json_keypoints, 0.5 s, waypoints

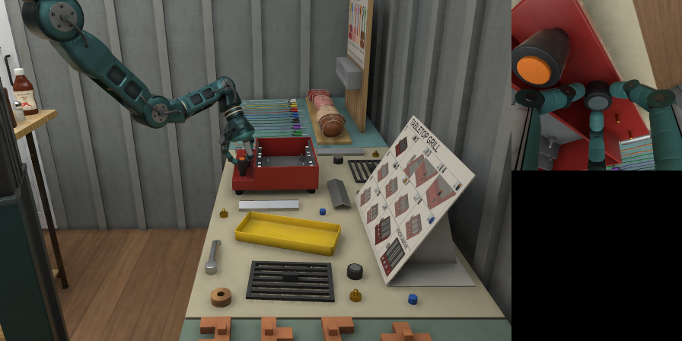R 568 160 80, 16 14 -98, -16 98 12, 35, tips 0 -25 151, 23 13 152, -23 13 152. Base. Camera 137 -1159 627, 31 87 -39, 94 -35 -3
{"arm": {"points": [548.8, 142.9, 196.9, 571.9, 132.9, 76.3, 563.3, 187.1, 82.8], "thumb": [0.0, -24.9, 151.4], "index": [22.9, 13.2, 152.1], "middle": [-23.0, 13.3, 152.0]}, "base": [0.0, 0.0, 0.000]}

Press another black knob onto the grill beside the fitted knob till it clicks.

{"arm": {"points": [550.4, 129.4, 258.1, 575.9, 118.0, 137.3, 563.3, 178.0, 144.8], "thumb": [0.0, -28.4, 152.1], "index": [24.8, 14.5, 152.3], "middle": [-25.1, 14.6, 152.1]}, "base": [0.1, 0.0, 0.000]}
